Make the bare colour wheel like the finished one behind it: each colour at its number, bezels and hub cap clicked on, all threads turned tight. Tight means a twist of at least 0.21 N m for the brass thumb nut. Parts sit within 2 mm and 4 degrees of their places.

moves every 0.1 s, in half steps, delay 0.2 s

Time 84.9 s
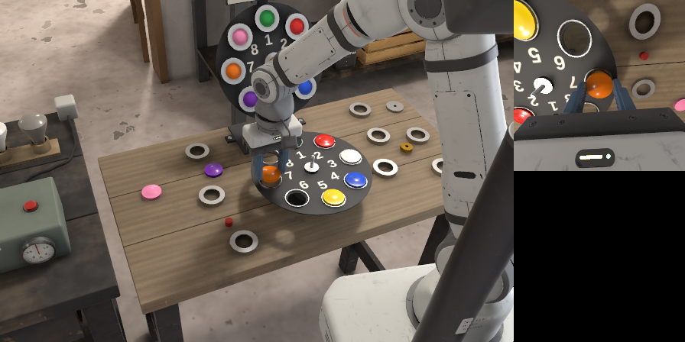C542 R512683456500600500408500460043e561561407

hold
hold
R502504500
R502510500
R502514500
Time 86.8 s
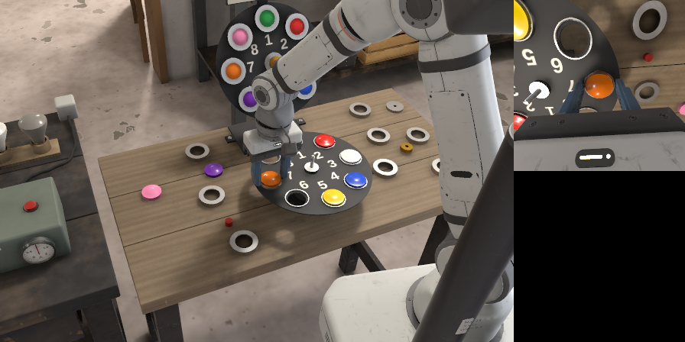C542 R512686456500600500408500460052e559562409

R447478504
R418490508
R399504511
R393516512500500502506
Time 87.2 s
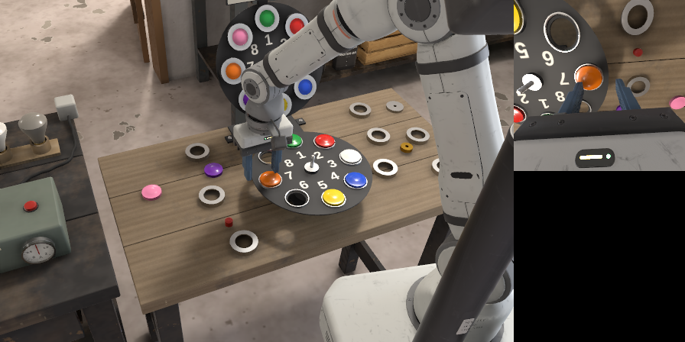C542 R503682457500600500408500460052e555563409

R389522512
R389526510
R389530510
R391532510
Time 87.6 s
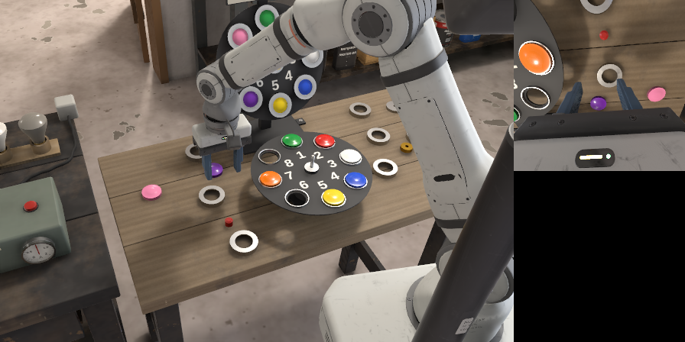C542 R481686459500600500408500460058e541572414

R393532511
R397532511
R405534510
R420532508
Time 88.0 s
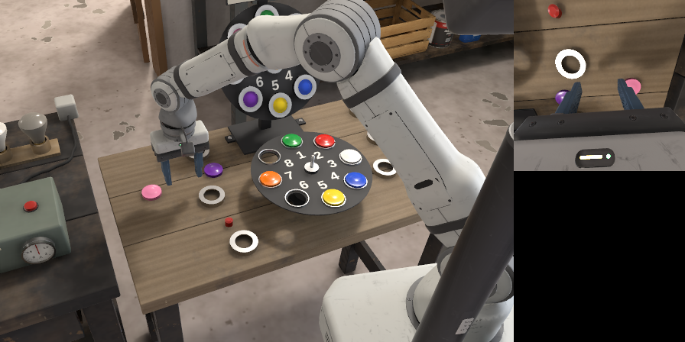C542 R460693461500600500408500460058e527586418

R436528507
R457522504
R475518502
R488512502
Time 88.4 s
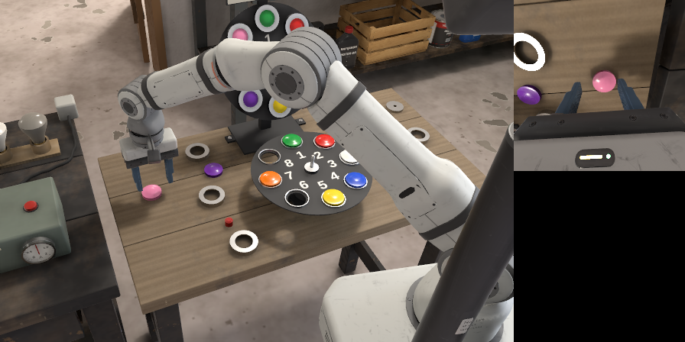C542 R447699462500600500408500460058e518597420

R496506501500500500500
hold
hold
hold
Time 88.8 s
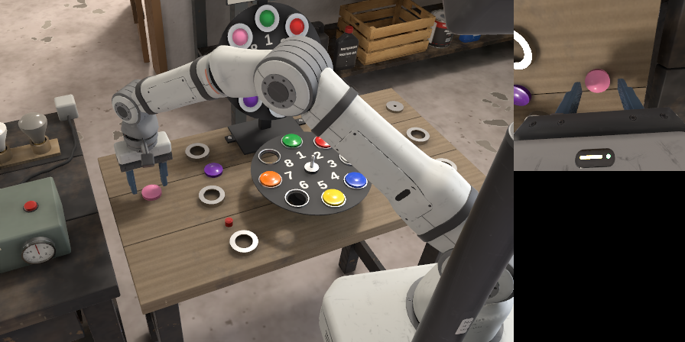C542 R445700462500600500408500460058e517599420

hold
R502508500
R506514501
R506520501
R502518500
R500514500
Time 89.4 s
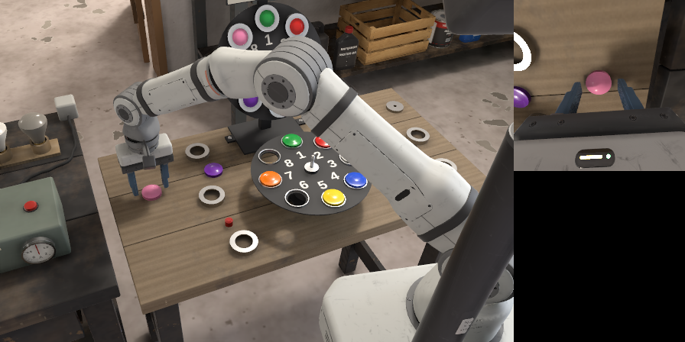C542 R446703462500600500408500460058e517600420

R500508500
hold
R502500500500500500482
R500500500
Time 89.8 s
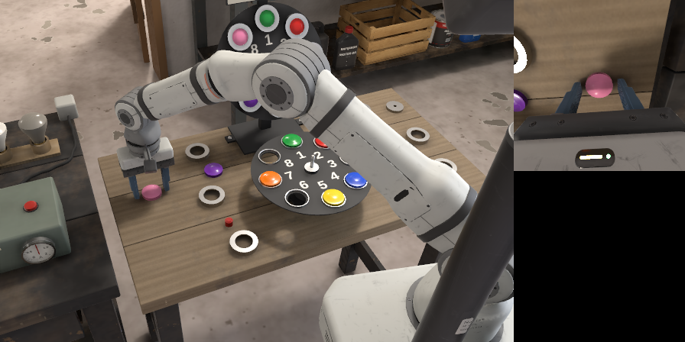C542 R446705462500600500408500460058e516601421

hold
hold
hold
hold
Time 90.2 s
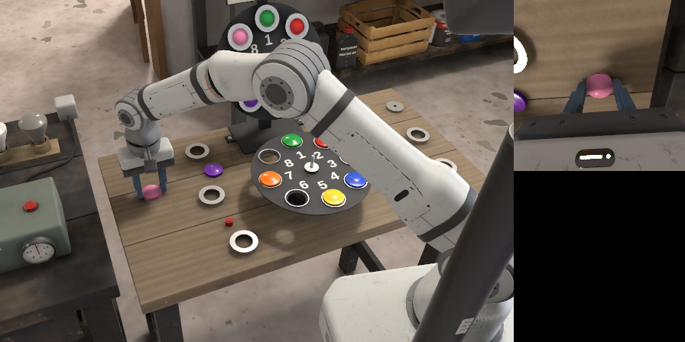C542 R446705463500600500408500460043e516601421

R508492501500500500496
R518482503
R542466506
R565456512
R586452517
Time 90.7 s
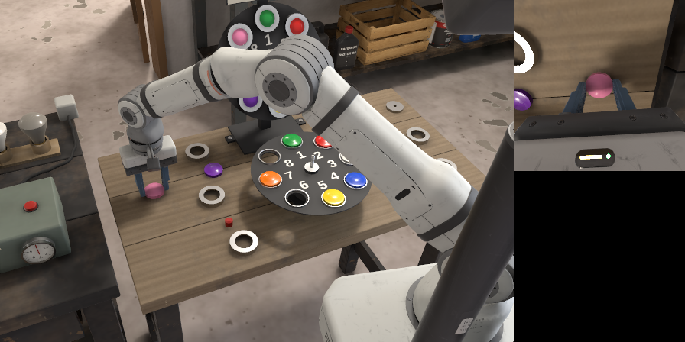C542 R449702463500600500408500460043e519597421

R599452517
R605454517
R607454518
R606456520
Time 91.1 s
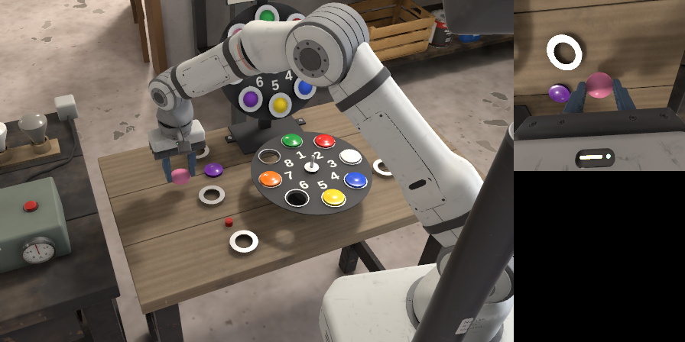C542 R468692466499600500408499460043e532583420

R606458520
R606460520
R607464518
R603472517
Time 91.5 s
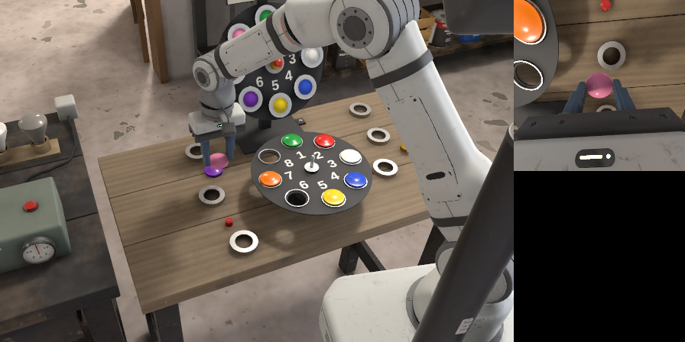C542 R489684471499600500408499460043e546572419

R593482516
R575496513
R557508510
R535516507
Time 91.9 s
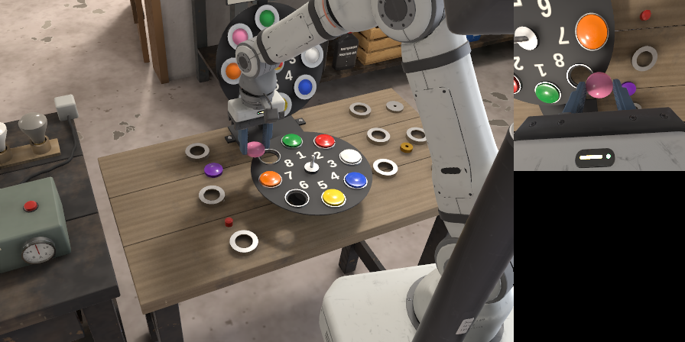C542 R508680474499600500408499460043e557566417

R516516504
R504512501
hold
hold
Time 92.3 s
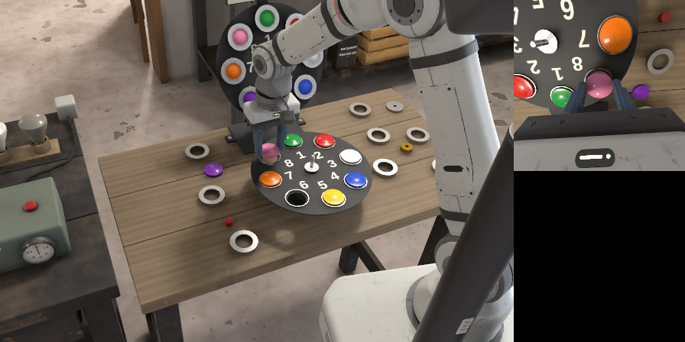C542 R512683475500600500408500460043e558566418

hold
R500504500
R502508500
R502514500
R502514500
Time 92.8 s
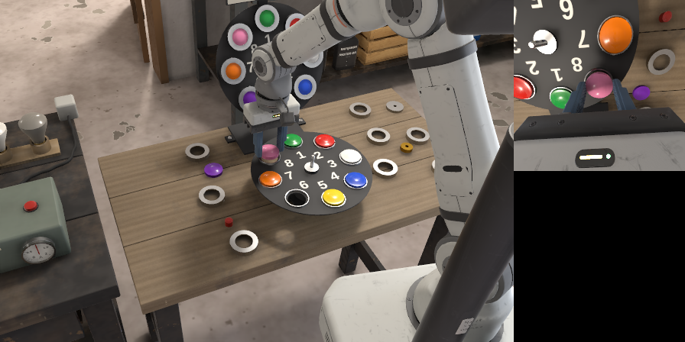C542 R512684475500600500408500460043e558566418

R500510500
R500504500
R500502500
hold
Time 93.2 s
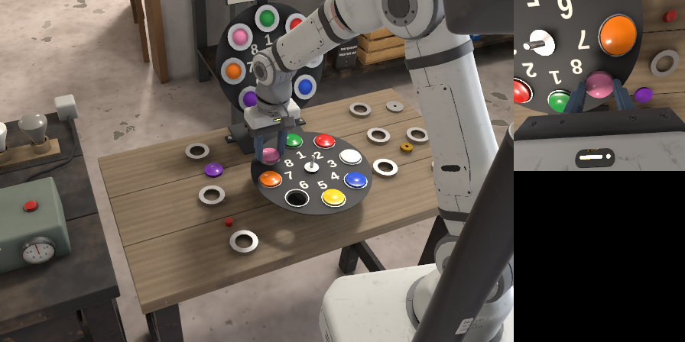C542 R513686475500600500408500460043e557567419

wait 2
R500498500500500500510
R500500500500500500509
hold
R500500500
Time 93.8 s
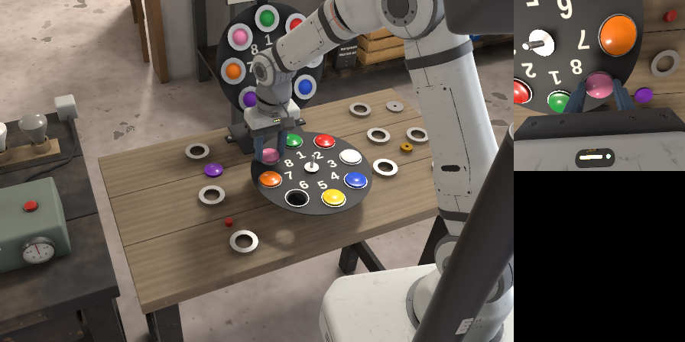C542 R513686475500600500408500460047e557567419

R496494499
R490488497
R473484492
R449484488500502500500
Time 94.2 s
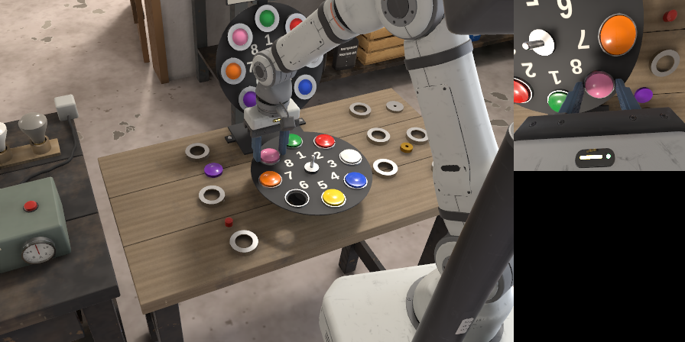C542 R512686475500600500408500460052e557567419

R424488493500504500500
R405494502500508500500
R398506517500510500506
R403524530500512500500
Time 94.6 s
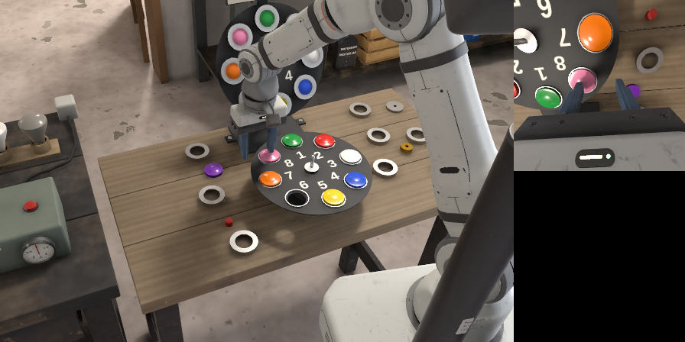C542 R501683473500600500407500462052e551569419

R422544537500512500500
R444560534500510502500
R466562525502508502500
R484558516
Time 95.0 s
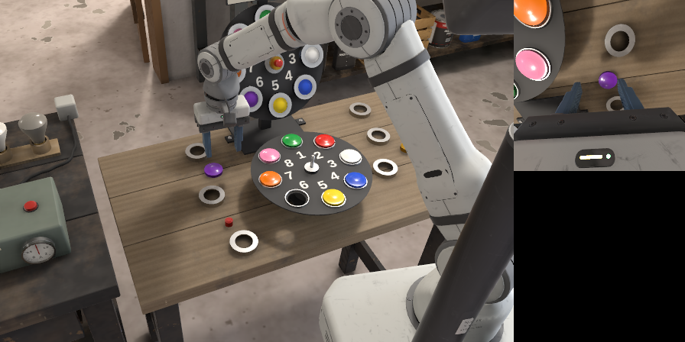C542 R483689479501600500405501470058e539581426

R493544507500502500500
R498530502
R500516500
hold
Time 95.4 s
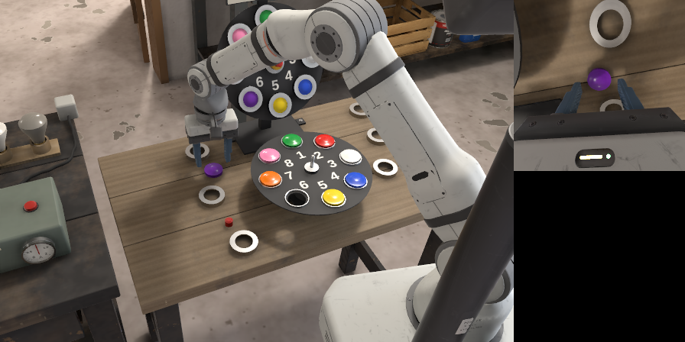C542 R480699482500600500404500472058e535587430

hold
hold
R500506500
R502514502
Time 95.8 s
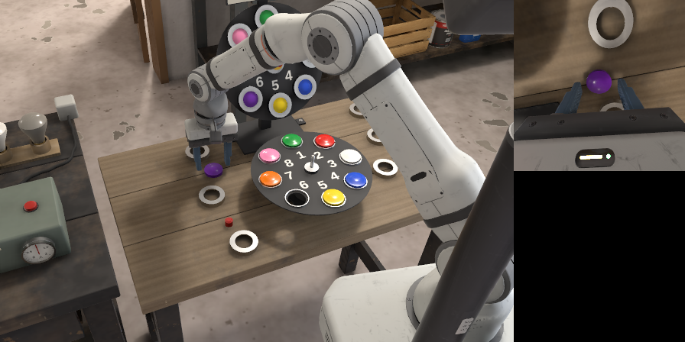C542 R480701482500600500404500472058e534587430

R502518502
R502516500
R500512500
R500508500
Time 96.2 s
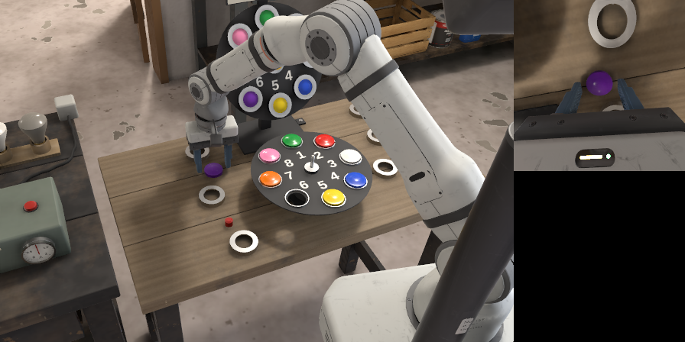C542 R480704482500600500404500472058e534589431

hold
hold
R500498498500500500482
R500500500
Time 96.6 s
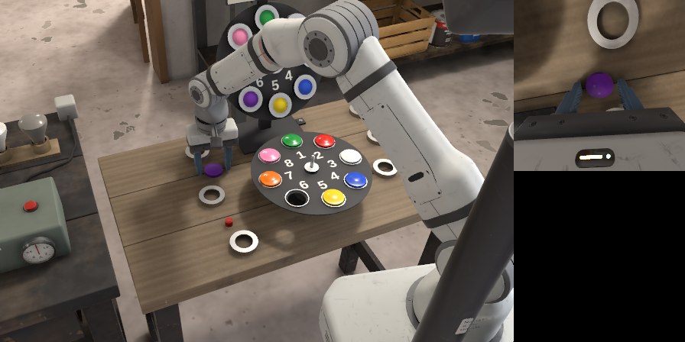C542 R480705482500600500404500472058e533589431

R500500500
hold
hold
hold
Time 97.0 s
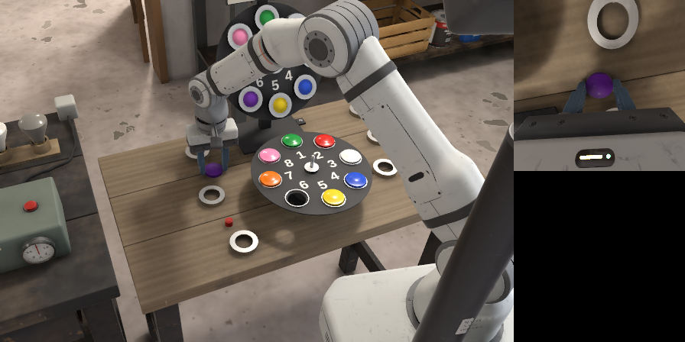C542 R480705482500600500404500472043e533589431

R500488498500500500496
R503472496
R508446489
R513428478500498500500
R527416457500496500500
R541420439500494500500
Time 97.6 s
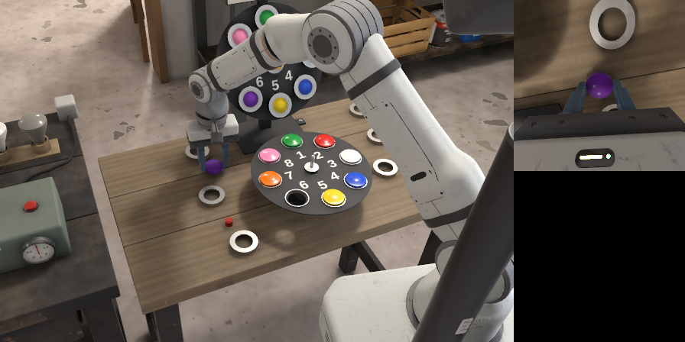C542 R481698481500600500404500472043e537583427

R557436426500494500500
R566452421500494500500
R577468418500492500500
R582478421498492500500
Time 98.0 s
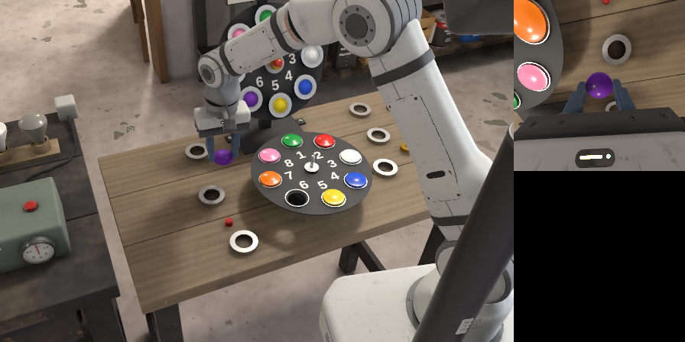C542 R490684469500600500405500469043e548569416

R590488424498492498500
R591494431498494498500
R590500438500494498500
R585504448500494500500
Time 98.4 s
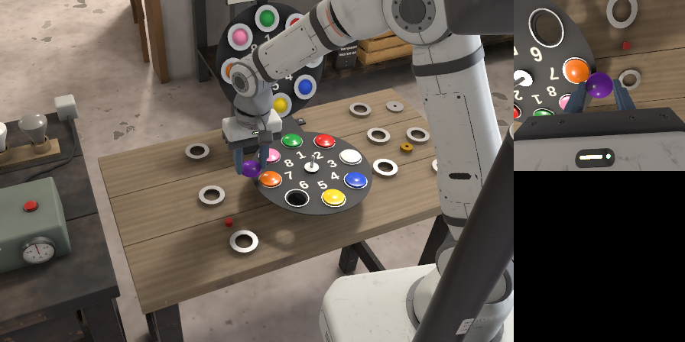C542 R506680453500600500407500464043e561559404

R572510462
R557514472
R535516483
R518514490
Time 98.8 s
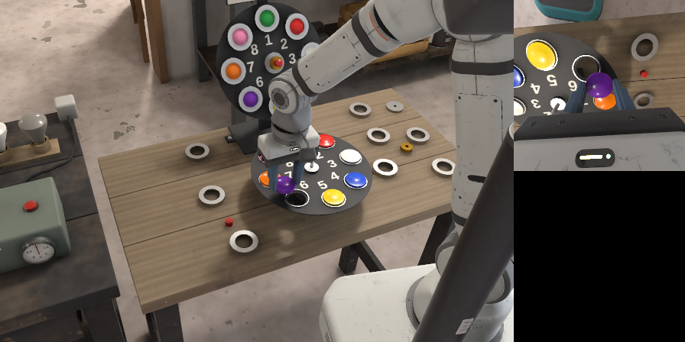C542 R522681444499600500408500461043e570555398

R507508497
hold
hold
hold
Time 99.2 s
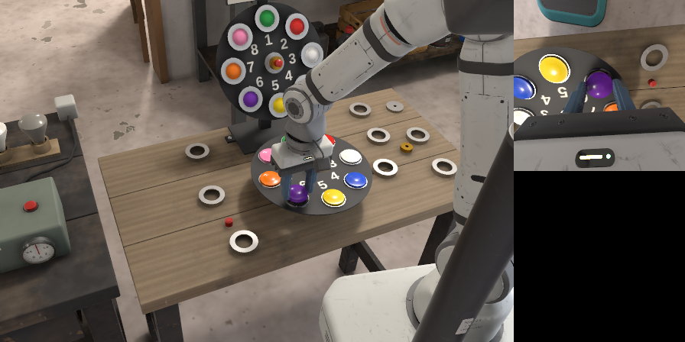C542 R526683442500600500408500461043e570555398

R500504502
R501510504
R501514504
R500514502
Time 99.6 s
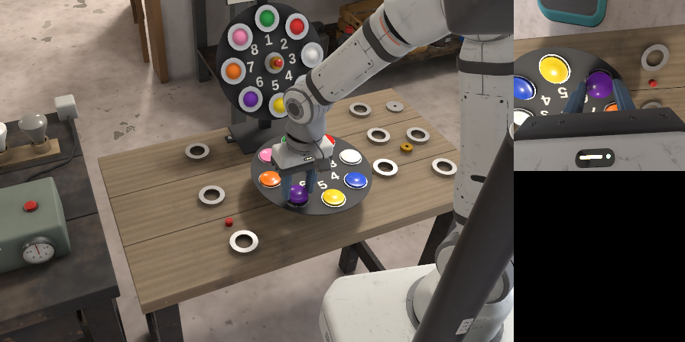C542 R526684442500600500408500461043e570555398

R500510500
R500506498
hold
hold
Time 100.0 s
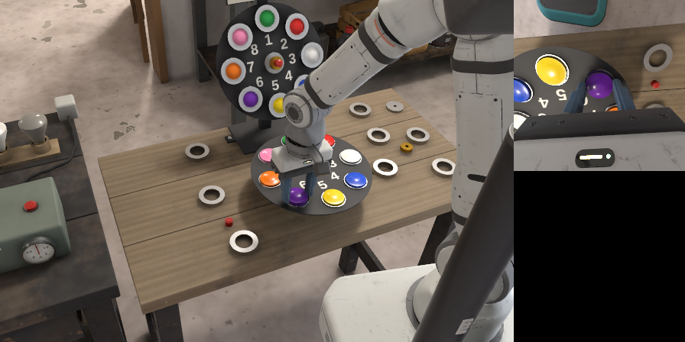C542 R526686442500600500408500461043e569556400

R500500500
hold
hold
R500500500500500500510
R500500500500500500509
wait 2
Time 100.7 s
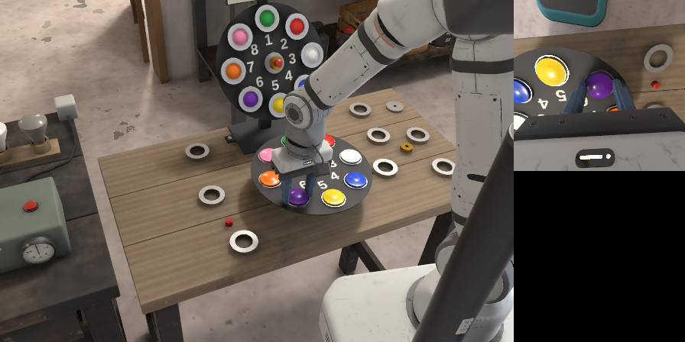C542 R526686442500600500408500461043e568556400

hold
hold
R498494500
R496484497
R481472489
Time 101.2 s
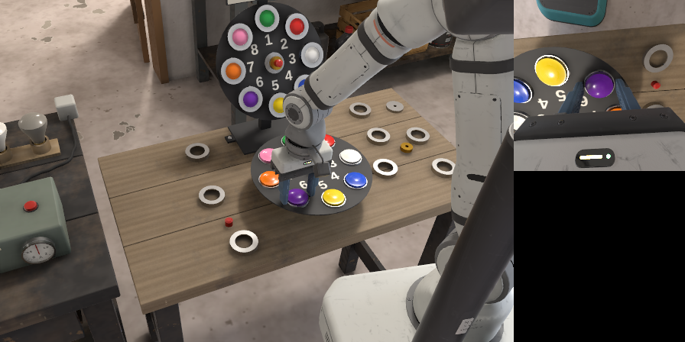C542 R526686442500600500408500461052e568556400

R461466476
R435470464
R418484452
R411506448500500500521
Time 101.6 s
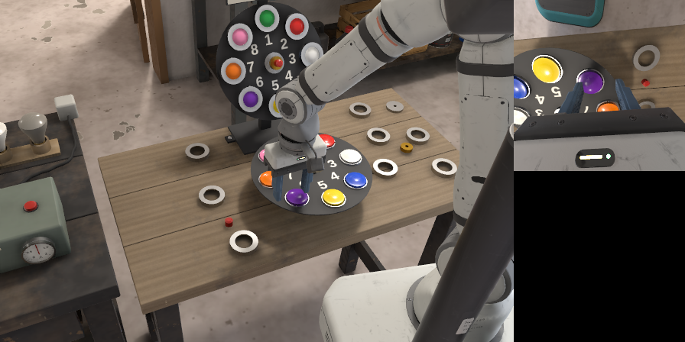C542 R519680438500600500408500461052e569555396

R413532449
R429556459
R451572473
R474574484
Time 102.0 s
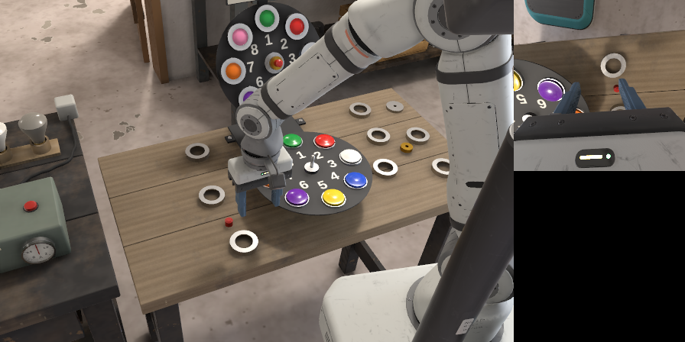C542 R502685428500600501408501461071e557559396

R487566492
R495550495
R498532498
R500518500
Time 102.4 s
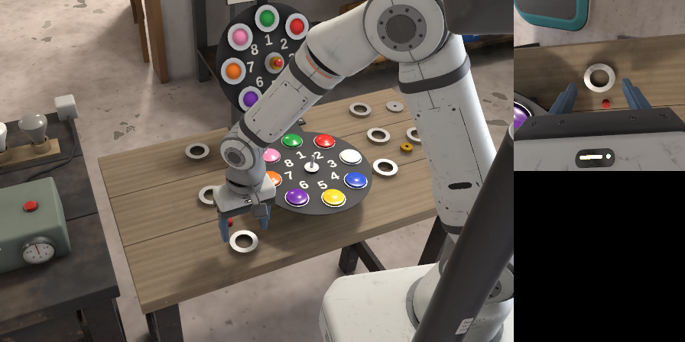C542 R498699426500600500408500461073e547564400

hold
hold
hold
R502506500
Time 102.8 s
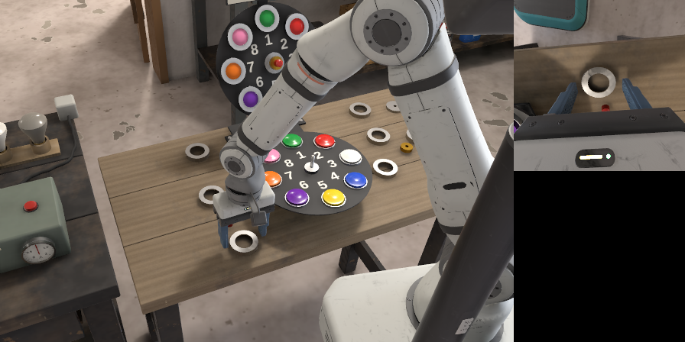C542 R498701426500600500408500461073e545565401

R502512500
R502518502
R500516502
R500512500
R500506500
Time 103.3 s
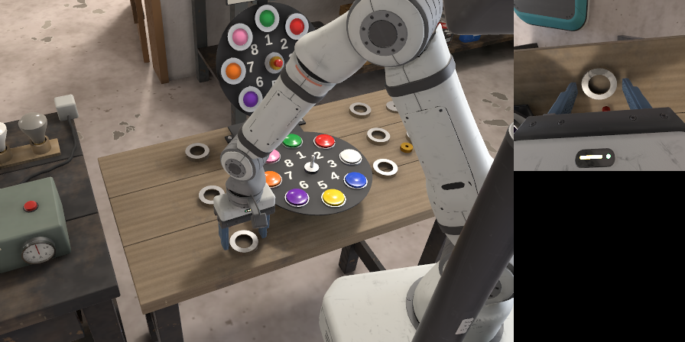C542 R498704426500600500408500461073e543567402

hold
hold
R500500500500500500480
hold
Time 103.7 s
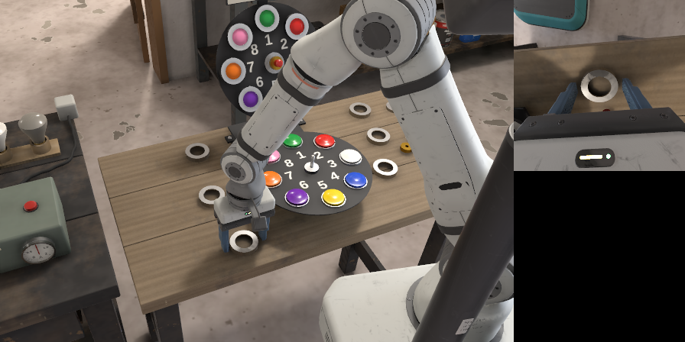C542 R498705426500600500408500461073e543567403

hold
hold
hold
hold
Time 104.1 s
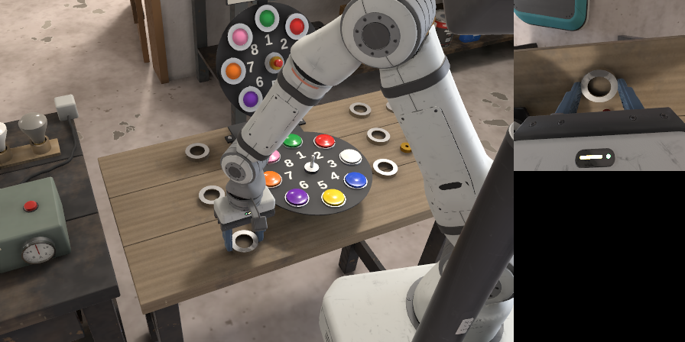C542 R498705426500600500408500461058e543567403

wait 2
R500488500
R502474500
R504448501
R510426503
R523408511
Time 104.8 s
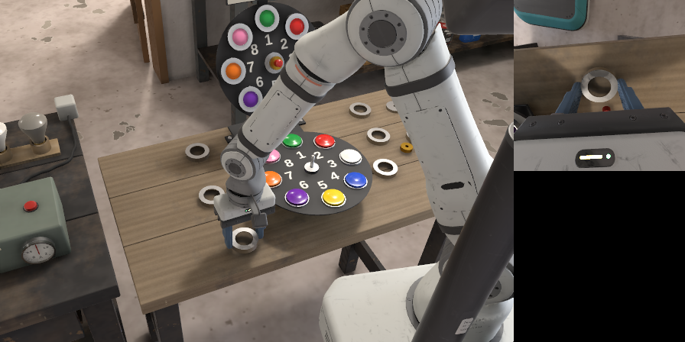C542 R499700426500600500408500461058e546565401

R537404522
R560420535
R576444544
R584474549
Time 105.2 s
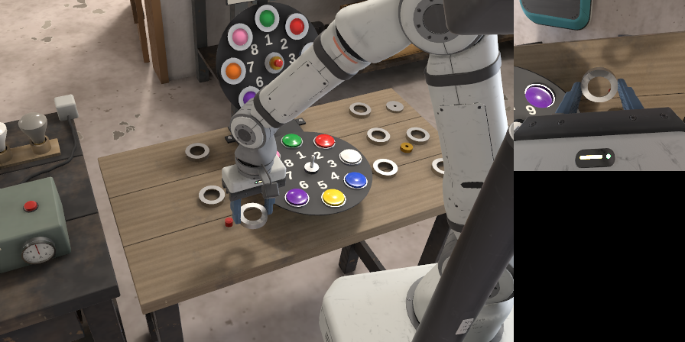C542 R506682430499600500408500461058e562557395

R580492546
R567506538
R552512530
R532516519
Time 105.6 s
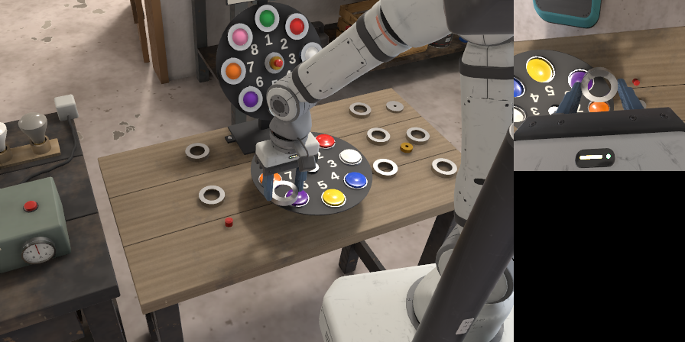C542 R521679439499600500408499461058e571554395

R517516511
hold
hold
hold
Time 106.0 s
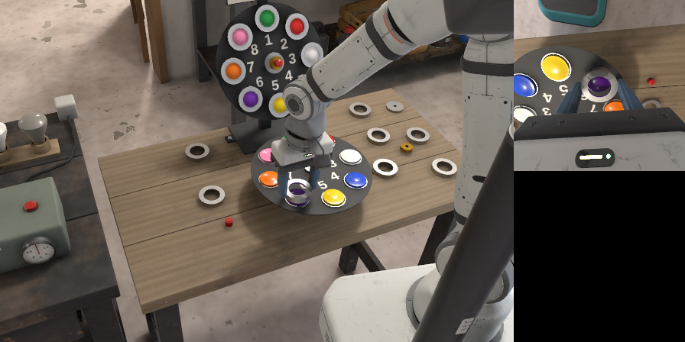C542 R526682442500600500408500461058e571555397

R500508502
R500516502
R500520502
R500518500
R500512500
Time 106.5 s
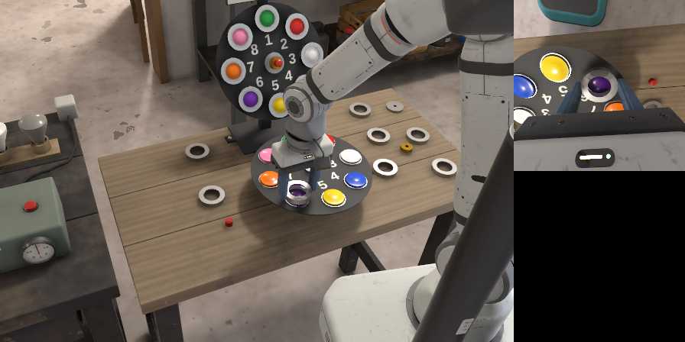C542 R526684442500600500408500461058e570555399

R500506500
R500502500
hold
hold
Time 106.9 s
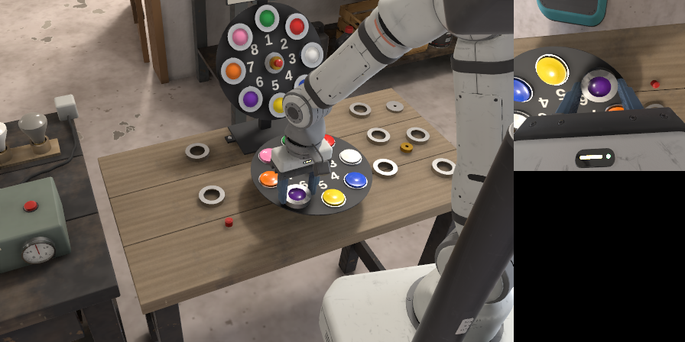C542 R526686442500600500408500461058e569556400

hold
R500500500500500500510
R500500500500500500508
hold
hold
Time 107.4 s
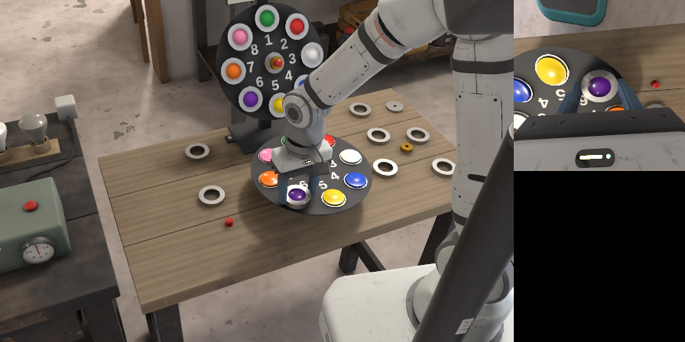C542 R526686442500600500408500461067e568556400

R500494500
R500486500
R500484500
R500490500
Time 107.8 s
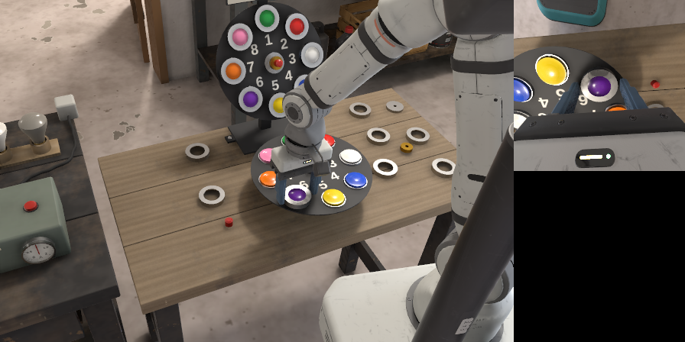C542 R526685443500600500408500461066e569556399

hold
hold
R500500500500500500479
hold
hold
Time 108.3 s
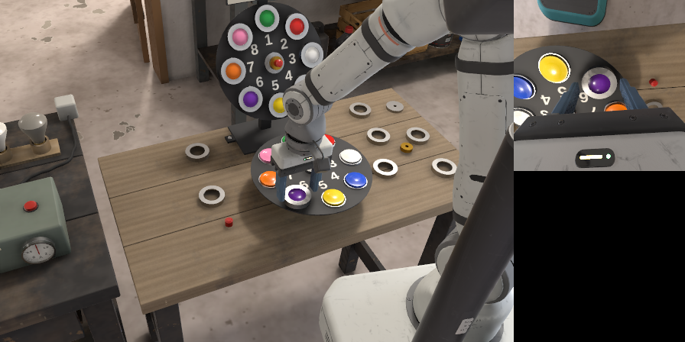C542 R526684443500600500408500461066e570555398

hold
hold
hold
R500502500
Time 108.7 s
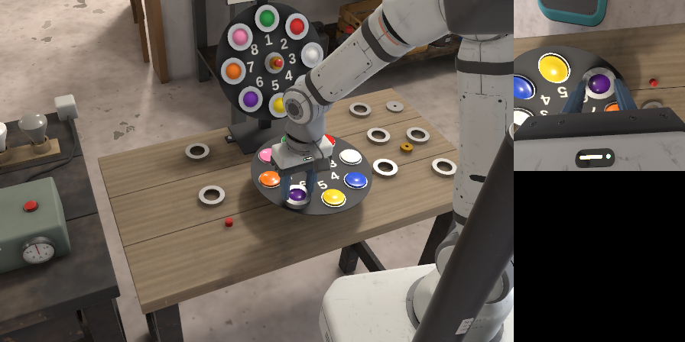C542 R526684443500600500408500461045e570555398

R500510500
R500516500
R500518500
R500524500
R500528500
